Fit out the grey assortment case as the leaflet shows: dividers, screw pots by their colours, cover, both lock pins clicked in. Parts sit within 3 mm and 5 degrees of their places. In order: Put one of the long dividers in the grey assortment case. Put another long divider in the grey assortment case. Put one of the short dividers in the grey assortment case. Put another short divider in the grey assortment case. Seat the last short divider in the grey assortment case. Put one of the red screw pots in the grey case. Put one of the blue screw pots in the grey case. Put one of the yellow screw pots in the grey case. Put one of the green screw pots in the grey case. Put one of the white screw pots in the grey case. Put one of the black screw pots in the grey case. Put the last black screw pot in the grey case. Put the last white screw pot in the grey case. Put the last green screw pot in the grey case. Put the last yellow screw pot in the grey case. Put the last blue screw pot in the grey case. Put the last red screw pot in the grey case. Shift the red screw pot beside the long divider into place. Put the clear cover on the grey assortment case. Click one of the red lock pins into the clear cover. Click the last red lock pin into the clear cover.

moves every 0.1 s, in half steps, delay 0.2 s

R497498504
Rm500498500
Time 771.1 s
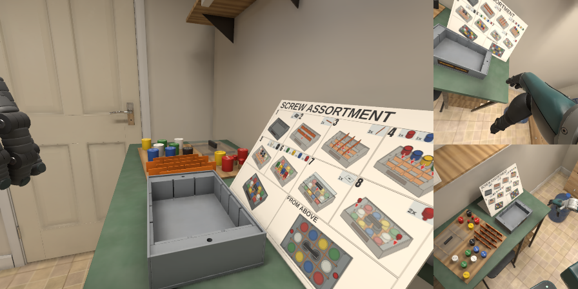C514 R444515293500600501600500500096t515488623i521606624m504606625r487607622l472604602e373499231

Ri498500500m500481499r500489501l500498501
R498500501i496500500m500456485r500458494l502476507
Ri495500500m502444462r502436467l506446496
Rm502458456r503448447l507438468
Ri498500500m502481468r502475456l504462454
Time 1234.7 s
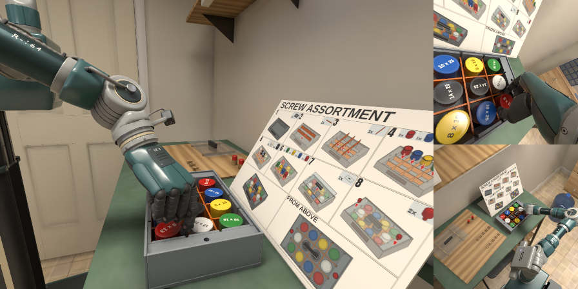C514 R483555329498600498588500453020t515523624i514571625m507545563r489542556l478542551e396465308

hold
Rt500511498i502488498
Rt499500500i500499500
Rt500499500i500501500
Rt501499500i500501500
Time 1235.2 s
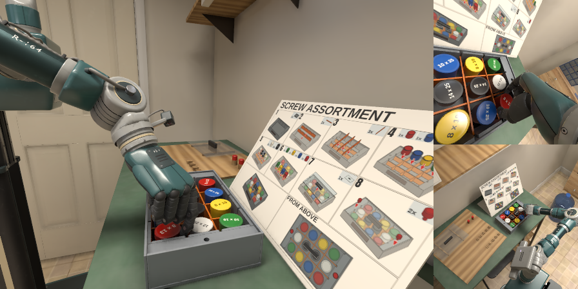C514 R483555329499600498588500453021t514522624i515572626m507545563r489542556l478542551e396465308

Rt501499500i500502500
Rt500498500i500502500
Rt500496500i500504500
Ri500502500
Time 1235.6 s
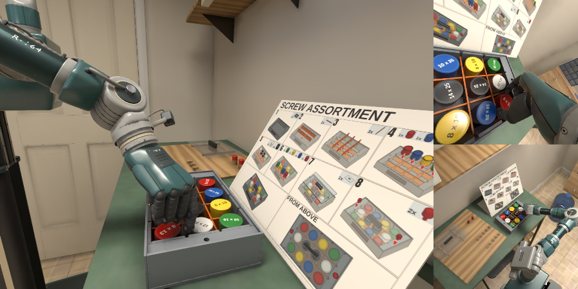C514 R483555329499600498588500453025t515520624i514575626m507545563r489542556l478542551e396465308

Rt500498500
hold
R499492503
R499476503
R498456501
R496442502m500499503r500499502l500499501
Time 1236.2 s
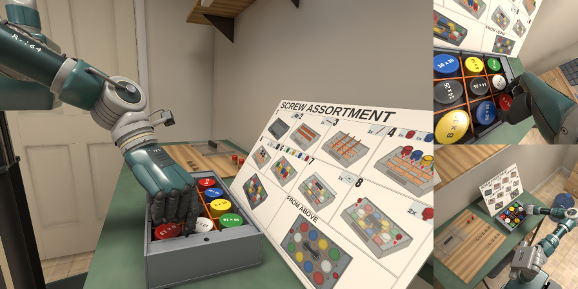C514 R483554329499600498588500453028t515517624i514577626m507545563r489542556l478542551e395465308

R496440502m500499506r501497503l501497503
R499450503m500500507r500499506l500499504
R499466503m500500506r500499504l501499503
Rm499500506r500500503l501500506
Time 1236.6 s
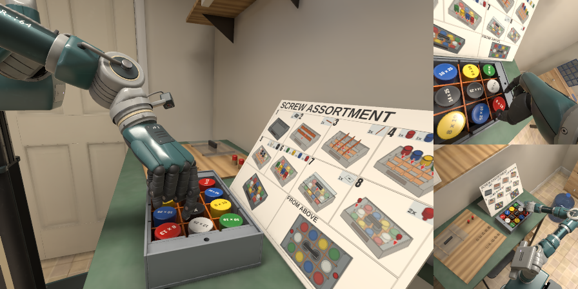C514 R483542329499600498588500453028t515517624i514577626m507544567r490540558l478540553e391461308

Rr500500502
R498500501r500500502
Rm500500501r500500502
R500500513504500498500t500499500i500501500r500500502
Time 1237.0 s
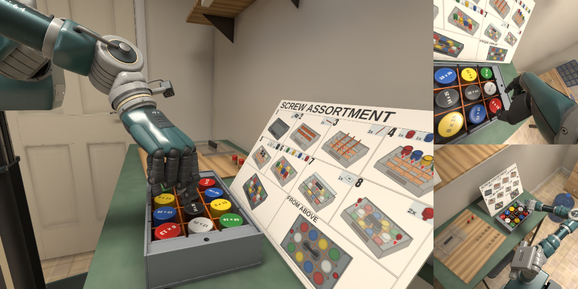C514 R483540329499600498588500453028t515517624i514577626m506543573r490540563l479539559e390460308

R506498533509500495500r500500502
R513498556514500493500r500500502
R518500576519500488500t500499500
R521502590522498486500
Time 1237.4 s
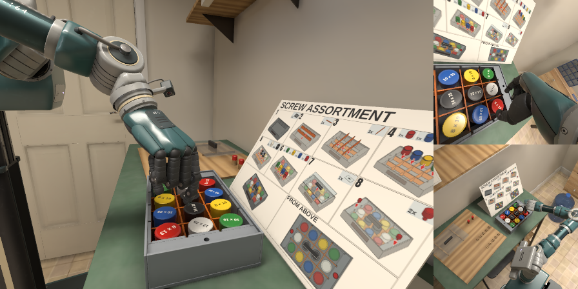C514 R484540333501600502588500453029t515517624i515578626m506543574r490540565l479540559e392462308

R521500595525498487500l500499500
R521500595527500486500
R521502595527500486500
R520508593524500486500
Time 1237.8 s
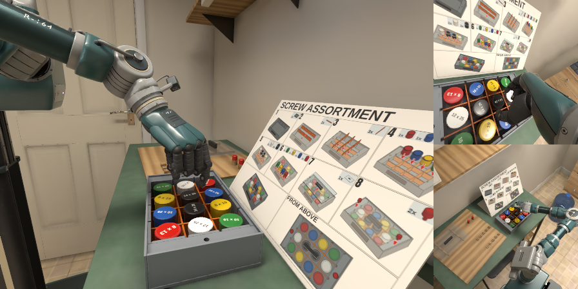C514 R489540352509598518588501453030t515516624i515578626m506543574r490540566l479539559e397468308

R521516590524500486500
R517528572519500488500
R507540541511498495500
R501534515
